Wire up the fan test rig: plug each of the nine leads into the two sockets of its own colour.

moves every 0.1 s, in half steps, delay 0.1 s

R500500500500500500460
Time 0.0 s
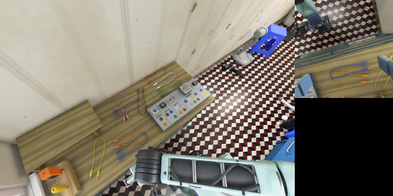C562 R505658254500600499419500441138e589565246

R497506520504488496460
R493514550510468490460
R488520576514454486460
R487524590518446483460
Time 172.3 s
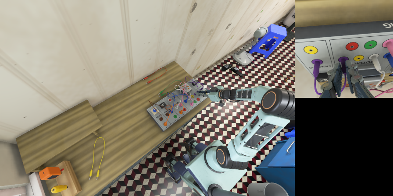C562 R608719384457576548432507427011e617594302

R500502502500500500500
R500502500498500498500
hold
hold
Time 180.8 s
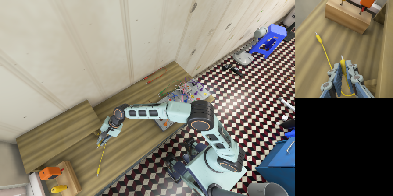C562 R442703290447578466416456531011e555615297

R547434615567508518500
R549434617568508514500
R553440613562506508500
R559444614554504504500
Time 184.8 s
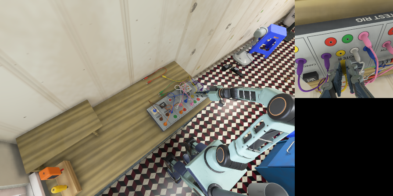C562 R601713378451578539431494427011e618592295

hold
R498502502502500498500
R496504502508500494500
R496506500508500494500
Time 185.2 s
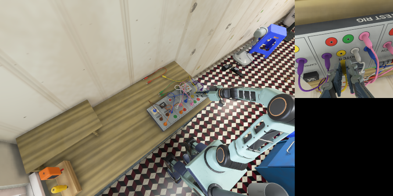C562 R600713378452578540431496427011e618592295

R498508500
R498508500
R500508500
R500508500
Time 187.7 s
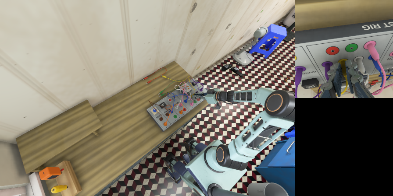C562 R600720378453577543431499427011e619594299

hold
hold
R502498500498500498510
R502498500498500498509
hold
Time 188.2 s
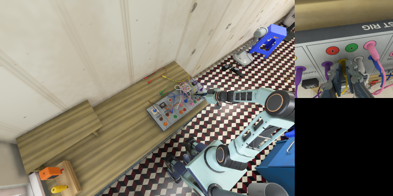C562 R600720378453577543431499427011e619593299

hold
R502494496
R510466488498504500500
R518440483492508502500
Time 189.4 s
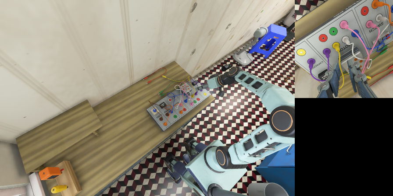C562 R598695381472593525408481467020e612589285

R467470541468552483500
R463476545472554485500
R459482547478558489500
R455490549488560496500
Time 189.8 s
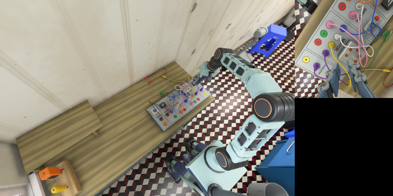C562 R591688389490599507401490509020e606594300

R455496551496562502500
R457500549498562506500
R457506549498562510500
R461512547500560516500
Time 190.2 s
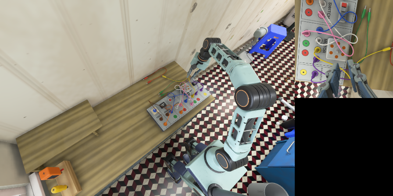C562 R581686400493600503416493553020e598600312

R465518543505558524500
R471524539507554532500
R475530535505552536500
R477536531503550540500
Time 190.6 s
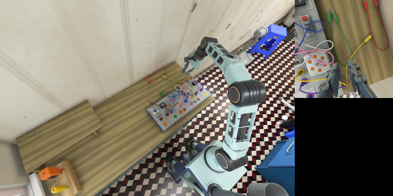C562 R573690410479597509448481584020e597604317

R479542527503548542500
R485544522501546542500
R487546520497544544500
R487552520493544546500
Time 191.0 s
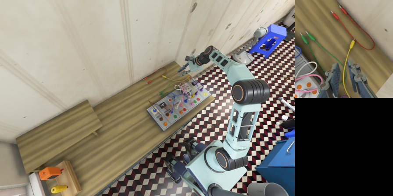C562 R569699416457588522489471595020e602604319

R487554518489542546500
R487556518485540544500
R487558518483538542500
R484556516483530532500
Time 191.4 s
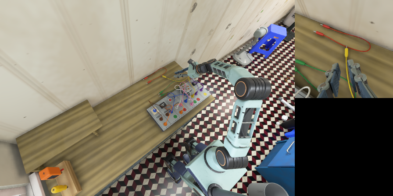C562 R565711420438572532530484594020e609609326

R486548510485522522500
R492528506492512512500
hold
hold
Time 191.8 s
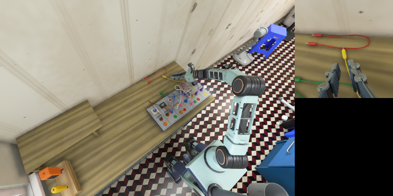C562 R563720423432564536547501588020e613616333

hold
R480510511
R461522521500502500500
R451528525
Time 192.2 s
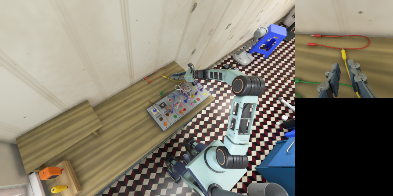C562 R561721424431563536547500588020e612617334

R455528525
R463528521
R470528517500502500500
R480524511
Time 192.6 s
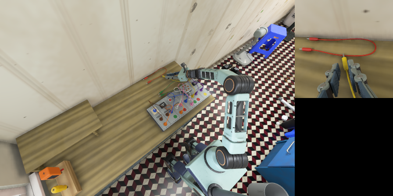C562 R552727429432563536548501588020e608623339

R488520506
hold
R500504500
hold
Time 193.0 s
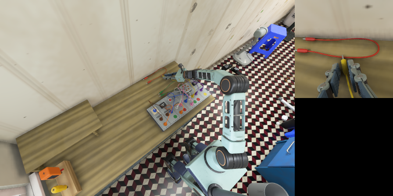C562 R549731431432563537548501588020e607626341

hold
R500504500500500498490
R500502500500500498490
R500502500500500500490
R502502500500500500487
hold
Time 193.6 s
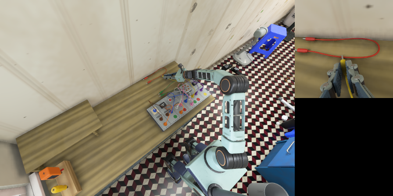C562 R548731431432563537548501588012e606626341

hold
hold
hold
R504484498504498498500
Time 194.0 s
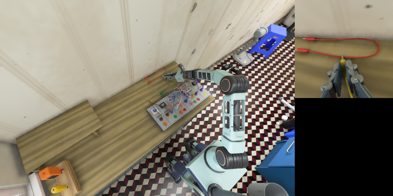C562 R548731431432563537548501588011e606626341

R514456492508494494500
R524430483518484487500
R535422475529474479500
R545424473537466473500
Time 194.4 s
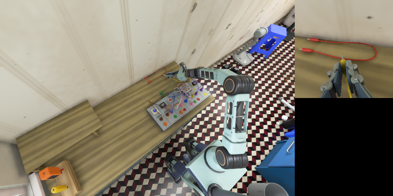C562 R552723429433564538543491590011e607620336

R547426471539462469500
R549428469537462469500
R549430469537462469500
R551434469537460469500
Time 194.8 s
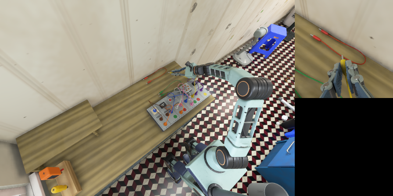C562 R560708423437566540517462591011e610607323

R555438464537460467500
R561444462535462467500
R565450458535460467500
R567462458533460467500
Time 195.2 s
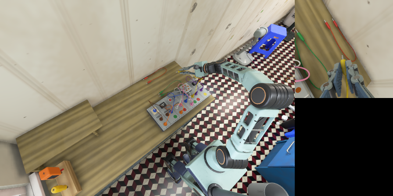C562 R574692415442570542475436572011e613598309

R569470456533460467500
R573476454533460467500
R575484454531460467500
R575494454531458465500
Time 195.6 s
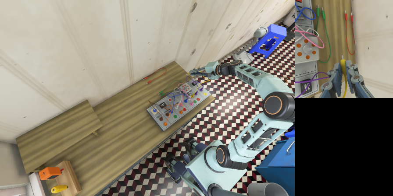C562 R590685405447572544441431541011e616592297

R575500454531458465500
R577504452529458465500
R577506454529460463500
R575514454529460463500
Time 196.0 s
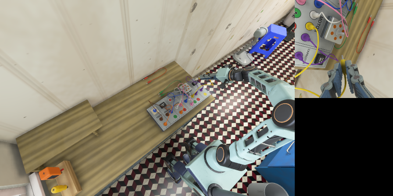C562 R607684394452574546417444502011e618590288

R571522454527458463500
R563538460525458463500
R553556468525458463500
R535572479523462465500
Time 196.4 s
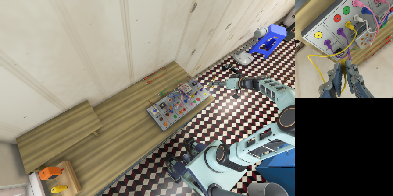C562 R622689385458576549410472465011e619589283

R522588487521466469500
R508582498513476478500
R496566508506488488500
R490540510
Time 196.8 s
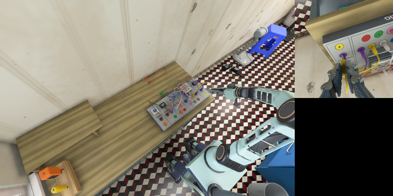C562 R628707382462577550419498442011e624591291

R494516506
hold
R500498500
hold
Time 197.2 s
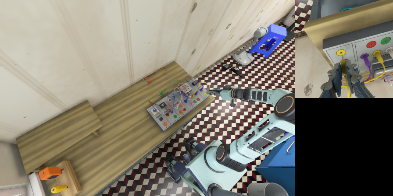C562 R627712383462578550420499441011e625593295

R500502502
R500506504
R500508504
R500510502
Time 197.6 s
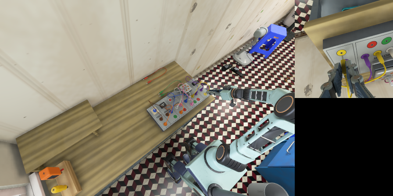C562 R627713384462578550420499441011e625593296

R500510500502500500500
R500510500
R500510500
R500510500
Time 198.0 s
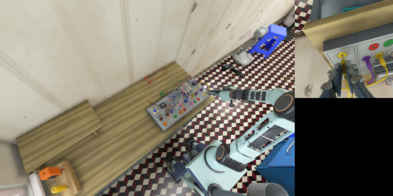C562 R627715384462577551420500441011e626594297

R500510500
R500510500
R500514500
R500514500
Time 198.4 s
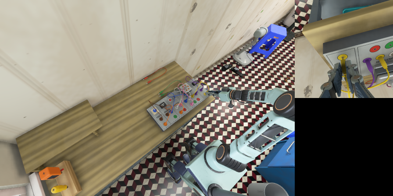C562 R627717384462577551420500441011e627594299

R500514500
R500516500
R500518500
R502522500
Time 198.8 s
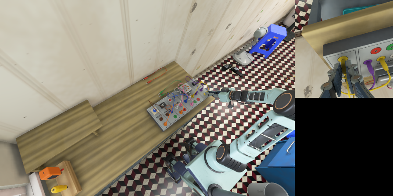C562 R627718384462577552420500440011e628595300

R502524498
R502522498
R502526498
R502532500
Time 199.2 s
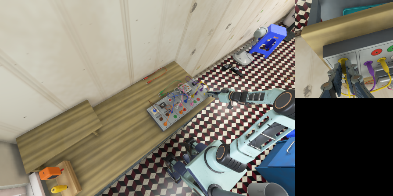C562 R627719384461576553420500440011e629595301

R500502502496500498500
R502496500
hold
R502496500
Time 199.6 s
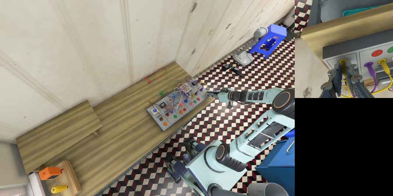C562 R627720384462577551420500440011e629596301

hold
hold
R500500500
hold
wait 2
